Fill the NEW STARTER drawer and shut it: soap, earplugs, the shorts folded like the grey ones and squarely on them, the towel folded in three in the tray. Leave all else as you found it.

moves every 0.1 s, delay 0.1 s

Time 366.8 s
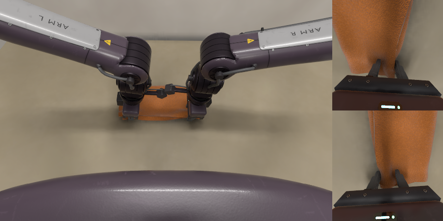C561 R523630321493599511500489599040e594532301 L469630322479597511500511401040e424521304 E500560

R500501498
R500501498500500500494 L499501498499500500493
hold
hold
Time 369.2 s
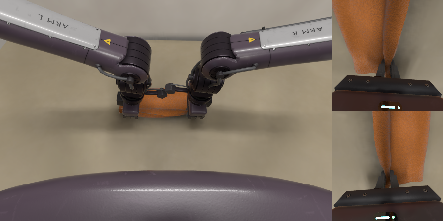C561 R523630321493599511500489599012e594531301 L470630322479597511499511401013e424520303 E500560

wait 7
R500499500 L499499500
R500495502 L498495502
R500492506e496494500 L498491505
R499488509 L498488508501499500500
R498485509501500500500 L498486510
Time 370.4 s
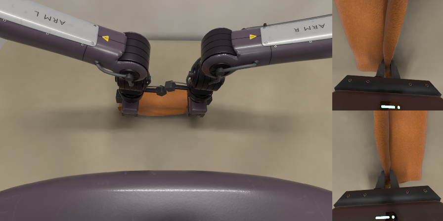C561 R523628323493599511500489599012e594530301 L469627323479597510499510401013e424519302 E500560

R499484510 L499484511501500500500
R499483511 L499483511
R499484512501500500500 L499484511
R499484511 L499484512501500500500
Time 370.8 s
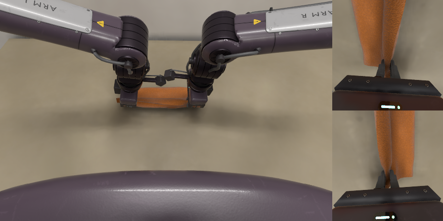C561 R522621328493599511500489599012e594527300 L469621328479597511500511401013e422516301 E500560

R499483511 L498484511
R499484511 L498483511e503491496
R498484511501500500500 L499484511501500500500
R498483511 L499484511
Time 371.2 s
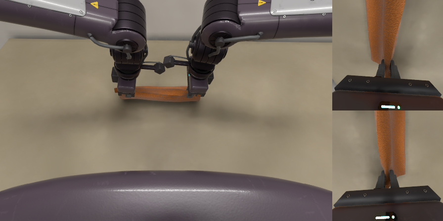C561 R522614333493599512500488599012e593524299 L468614333480597512500512401013e422513299 E500560

R499484511 L498484511
R499484511501500500500e493490499 L499484511501500500500
R499484511e493490499 L499484511e508489495
R499483511501500500500 L498483511501500501500e511485494
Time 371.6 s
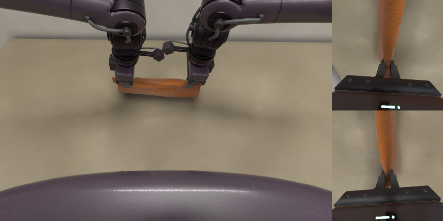C561 R521607338493599513500487599012e591520298 L468607339480597513500513401013e423510297 E500560

R498483511 L498483511e510488495
R498483512501500500500 L498483512502499501500
R497483513502500500500e491490499 L497483513502499501500
R496483513502500501500e490485497 L497483513501500502500
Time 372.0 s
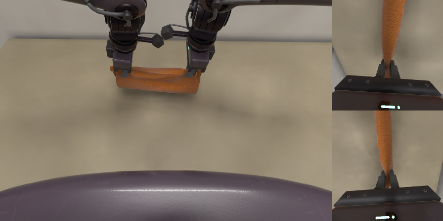C561 R520600344492599514500486599012e589517298 L467600344479597514500515401013e426504294 E500560

R497483512e491488498 L496483512501500503500
R497482513501500501500e492493500 L496482512502500503500
R497483513502500501500 L497482512502499502500e513492497
R497485511502500501500 L497485512502499502500e516490495
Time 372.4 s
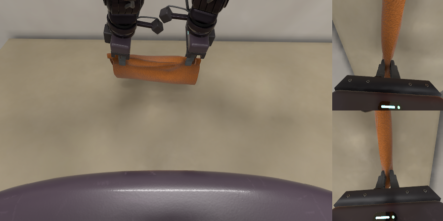C561 R519593350491598515500484599012e585512297 L466592350475596516499516401013e430501293 E500560

R497487509 L497487509e514493497
R498489506501500501500 L498490506501500501500
R498492504 L498492504501500501500
L499496501
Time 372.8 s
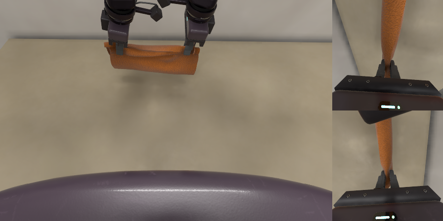C561 R518587355490598517500483599012e583510296 L464587355473595517500518402012e434498291 E500560

hold
hold
hold
hold
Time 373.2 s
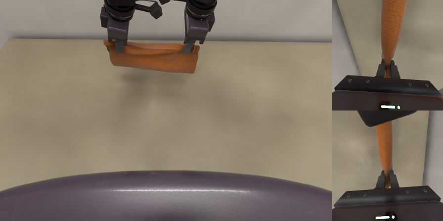C561 R518586356489598517500483598012e583510296 L464586356473595517500518402012e435497291 E500560

hold
L499500499
hold
hold
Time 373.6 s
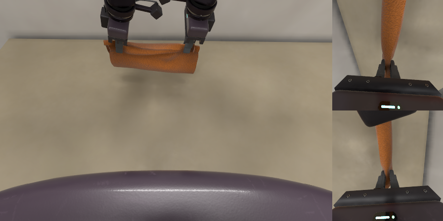C561 R518586356489598517500483598012e583510297 L464586356473595517500518402012e435497291 E500560

hold
hold
hold
B498499495
B492496482
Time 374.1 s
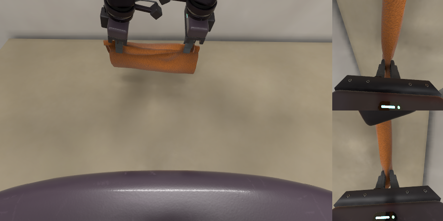C561 R518586356489598517500483598012e583510297 L464586356473595517500518402012e435497291 E500560

B485492465
B478488450
B473486440
B471486436
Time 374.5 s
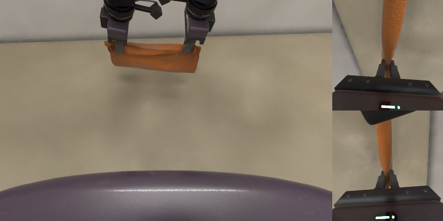C561 R518586355490598517500483599012e585509295 L465586355473595517500518402012e436497289 E500560

B472486437
B475487443
B480490455
B487494470
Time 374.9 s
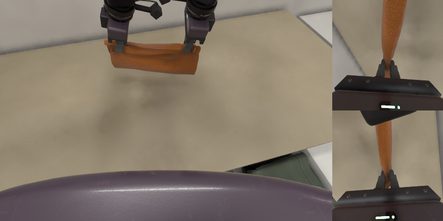C561 R517586356489598518500482598012e582510297 L464586356472594517500518402012e434497292 E500560

B494497486
B500499494
B503498491
B505495481
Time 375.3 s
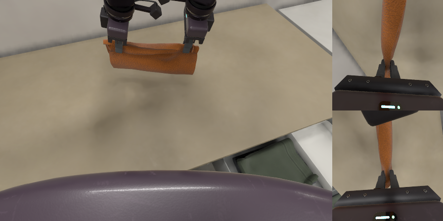C561 R517586356489598517500482598012e582510298 L464586356472595517500518402012e434498292 E500560

B507492472
B509489465
L503498498 B510487457
B511486450
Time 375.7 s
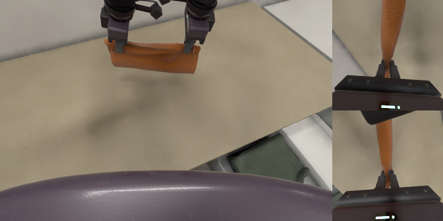C561 R518586356490598517500482598012e583510297 L464586356473595517500518402012e435498291 E500560

B513485444
B514483439
B515481434
B516479429
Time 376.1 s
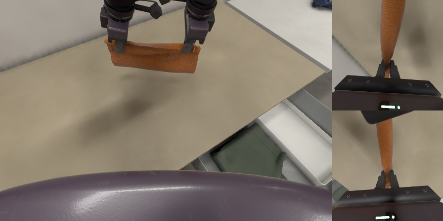C561 R518586356490598517500483598012e583510296 L464586356473595517500518402012e435497291 E500560

B517478425
B518478423
B518477421
B518477420
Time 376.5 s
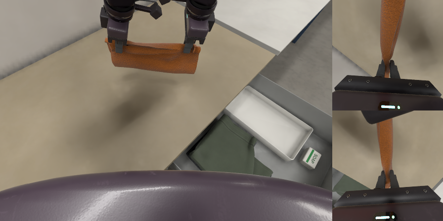C561 R518586355489598517500483598012e583510296 L464586356473595517500518402012e435497291 E500560

B518477419
B518477420
B518477421
B517478424
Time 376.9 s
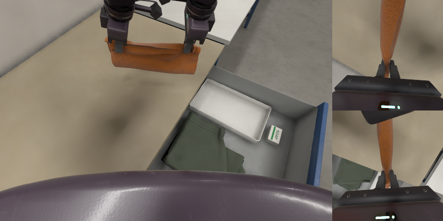C561 R518586355489598517500483598012e583510296 L464586356473595517500518402012e435497291 E500560

B516479427
L499499498500501500500 B515480431
B515482436
L499499498 B514484442
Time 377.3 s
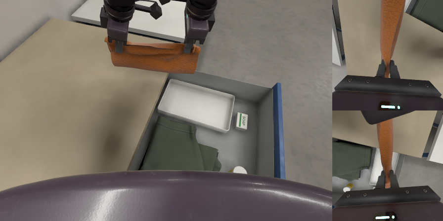C561 R517586355489598517500483598012e583509296 L464586356472595517500518402012e434497290 E500560

R499499499 B512485448
B510487454
B509489461
B508492469
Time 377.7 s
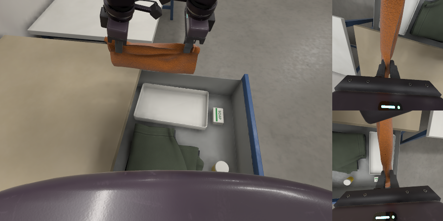C561 R517586355489598517500483598012e583509296 L464586356472595517499517402012e434497290 E500560

B506494477
B503496485
hold
hold
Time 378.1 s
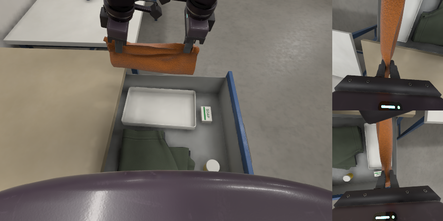C561 R517586355489598517500483598012e582509296 L464586356472595517499517402012e434497290 E500560

hold
hold
hold
hold
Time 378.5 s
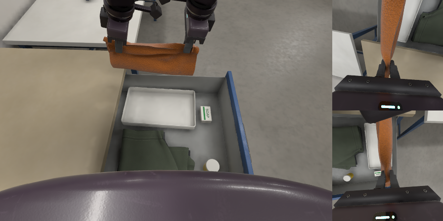C561 R518586356489598518500482598012e583510297 L464586356473595517500518402012e435497291 E500560

hold
hold
hold
hold
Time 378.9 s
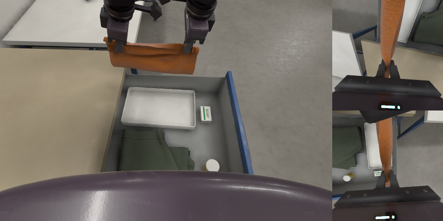C561 R518586356489598517500483598012e583510296 L464586356473595517499518402012e434497291 E500560

hold
hold
hold
R501504500 L501504501
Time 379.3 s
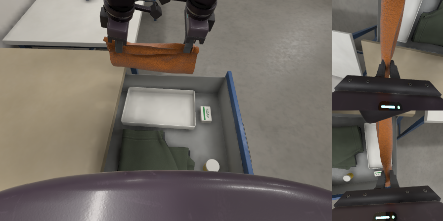C561 R518586356489598517500483598012e583510296 L464586356473595517499518402012e434497291 E500560

R501509502 L501509503500501501500
R502515504500501501500 L502515505500502501500
R503518506500502501500 L503519508500503501500
R504522507500502501500 L504522509500503502500
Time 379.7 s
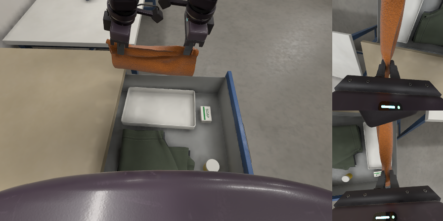C561 R518590357489598517501483598012e583512298 L465590358472595517498517402012e436500293 E500560

R504524507500502501500 L504524510500503502500
R504525507501502501500 L504525510501503502500
R504524507501502501500 L504525510501502502500
R504524508500502501500 L504525510500502502500
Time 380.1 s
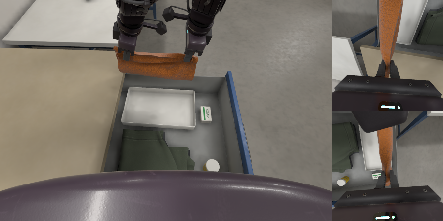C561 R520601361488598518504483598012e584518300 L466601362470594518494517402012e441506298 E500560

R504524508500502500500e495512507 L504525510500503501500
R504525507500502500500e494512507 L504525510500503501500e510524513
R503525507500502501500e496514507 L503524509500503502500e511525512
R503524506 L502523508
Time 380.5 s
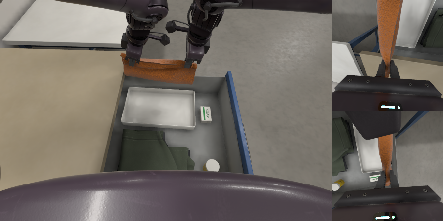C561 R522612364488598518507483598012e583523303 L468613367469593518490516402012e445515304 E500560

R503523505500501501500 L502523506501502502500
R502522504 L501522505e508526509
R501520503500501501500 L501520504500501501500e508525508
R500519503 L499520503499500501500e510522506
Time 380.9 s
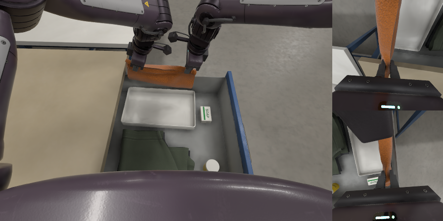C561 R523623367487598517508484598012e582529305 L469623371467592519488516402012e449524307 E500560

R500519502 L500520502500500502500e509525506
R500519502500500501500 L500519501500500502500e508525505
R500519502 L500519501e510523504
R500519502499500501500 L500519502500501501500
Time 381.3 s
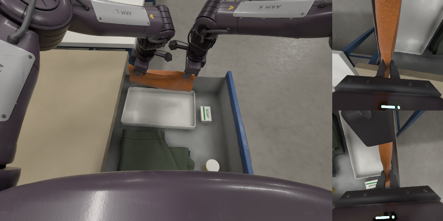C561 R523632369486598517509484598012e581534307 L470632373464592518488515402012e452533310 E500560

R501519502 L500519502499501502500
R500519502 L500519502499500502500e513527501
R500519502500500501500 L499519501e510526500
R500516501e492512503 L499517501500500501500e512522499
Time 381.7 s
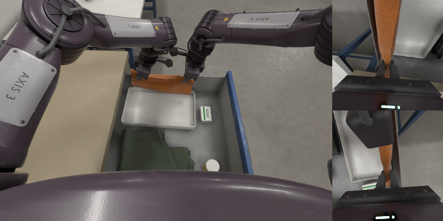C561 R523641371485598516508485599012e578540308 L470641374462591517488513402012e456542310 E500560

R500513501e491506502 L499512501e510522500
R500509501e492507503 L499509500500500501500e509519498
R500508499499500500500 L499509498e508517498
R500502499
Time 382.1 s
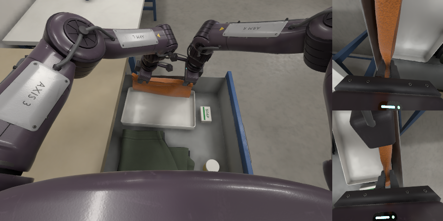C561 R523648372484597516508486599012e577544309 L470648375461591516488513402012e459550310 E500560

hold
hold
hold
R500499499
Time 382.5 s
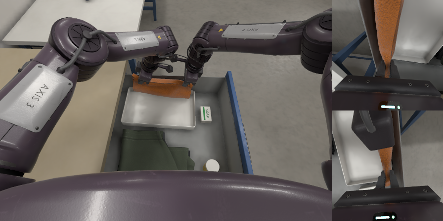C561 R523649372484598515508486599012e576545309 L470649375461591517488513402012e459551310 E500560

hold
L498499498
L497499498
hold
hold
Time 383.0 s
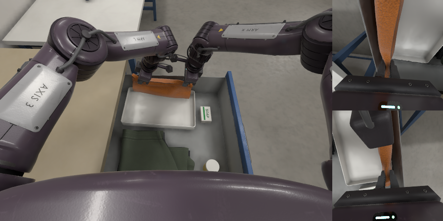C561 R523649372484598515508486599012e576545309 L470649375461591517488513402012e459551310 E500560

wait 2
R500501498 L499501498
R500504498 L499504497
R500507498 L499507496
R500509497 L499509496
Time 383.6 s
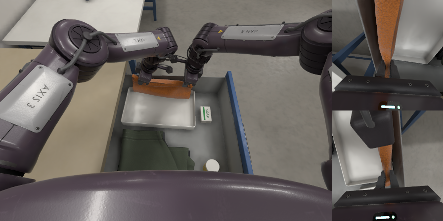C561 R523651372484598515508486599012e576545309 L470651375461591516488513402012e459552310 E500560

R500510495 L498510495
R499510493501501500500 L498510492
R499508491502501500500 L498508489501501500500
R499507488502501500500 L498507487502501500500
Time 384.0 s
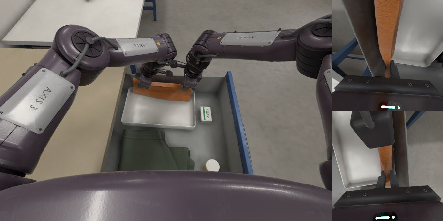C561 R523656369484597516509486599012e576548309 L470656373461591517488513402012e459555310 E500560

R499506486502500500500 L498506487503501500500
R499506487503500500500 L498506487
R499506487 L499506486502501500500e490506501
R499506487502501500500 L499506486502502500500e489507501
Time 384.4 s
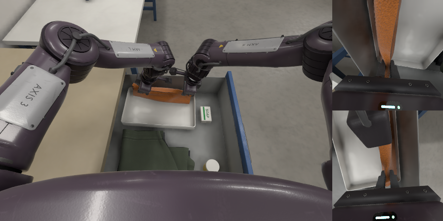C561 R523659364484597519509482598012e580549309 L469658368461590520487516402012e454553311 E500560

R499506488 L498507487
R499506488502500500500 L499507488501501500500
R500508488 L499508489
R500508489 L499508489501501500500
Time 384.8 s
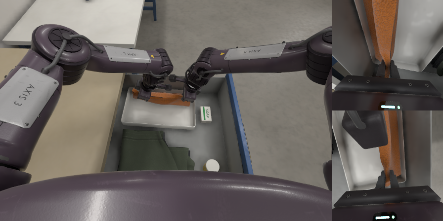C561 R522662359484596522510480597012e582551308 L469662363462590523485518403012e449555311 E500560

R500508490e503510498 L498508489
R499508489e503512498 L498508489501500500500
R499509489501501500500 L499508490
R500508490 L499508489
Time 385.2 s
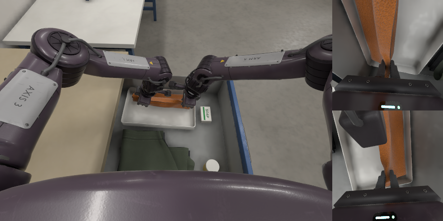C561 R522666355484596522510479597012e584554307 L469666358462589524485520403012e447557311 E500560

R500508490 L499508490
R499508490 L499509490
R500509490501500499500 L499509489501501500500
R500509490 L499508490
